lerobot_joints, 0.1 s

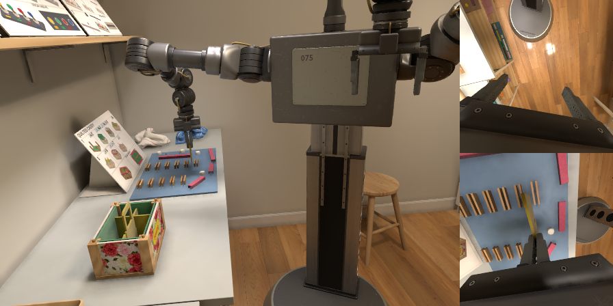R joints 114 63 94 126 63 -6 51, -8 -598 135, -1 -1 -100, -52 85 0, 4. L joints 141 26 -99 129 -69 43 -162, 356 150 439, 0 0 -100, 0 100 0, 110. Torso joints 767. Base. Camera 1134 149 576, -84 -41 -34, -41 91 -8
{"right_j1.pos": 113.8, "right_j2.pos": 63.2, "right_j3.pos": 93.8, "right_j4.pos": 126.2, "right_j5.pos": 62.9, "right_j6.pos": -6.2, "right_j7.pos": 51.1, "right_grip.pos": 4, "left_j1.pos": 140.5, "left_j2.pos": 25.9, "left_j3.pos": -98.5, "left_j4.pos": 129.5, "left_j5.pos": -69.3, "left_j6.pos": 43.4, "left_j7.pos": -161.6, "left_grip.pos": 100, "t1.pos": 766.5, "forward.pos": 0.0, "left.pos": 0.0, "turn_left.pos": 0.0}

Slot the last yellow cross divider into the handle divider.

{"right_j1.pos": 113.7, "right_j2.pos": 54.0, "right_j3.pos": 97.1, "right_j4.pos": 132.2, "right_j5.pos": 61.1, "right_j6.pos": -6.8, "right_j7.pos": 47.0, "right_grip.pos": 0, "left_j1.pos": 140.6, "left_j2.pos": 26.0, "left_j3.pos": -98.5, "left_j4.pos": 129.6, "left_j5.pos": -69.3, "left_j6.pos": 43.5, "left_j7.pos": -161.5, "left_grip.pos": 100, "t1.pos": 766.5, "forward.pos": 0.0, "left.pos": 0.0, "turn_left.pos": 0.0}
